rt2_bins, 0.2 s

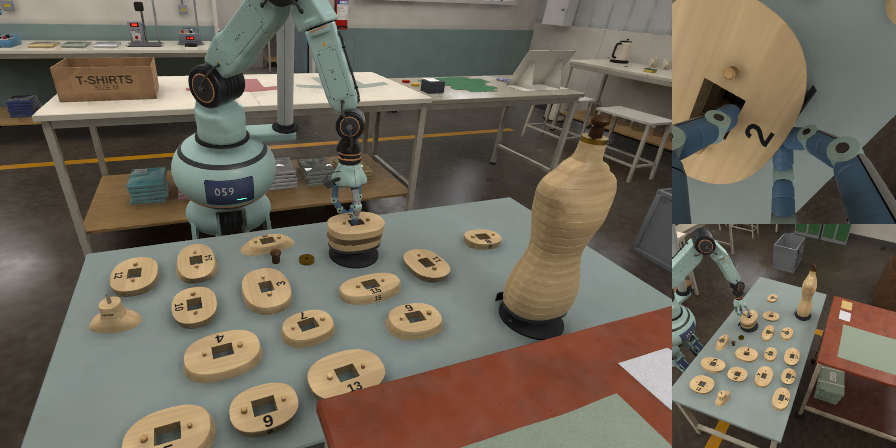R 295 302 100, 6 0 -100, -100 -2 -6, 24, tips 0 -48 146, 5 3 145, -7 3 145. Base. Camera 1237 -63 635, -82 29 -49, 31 95 3

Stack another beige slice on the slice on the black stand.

0 128 127 125 128 127 129 238 128 128 128 128 128 128 128 128 128 128 128 128
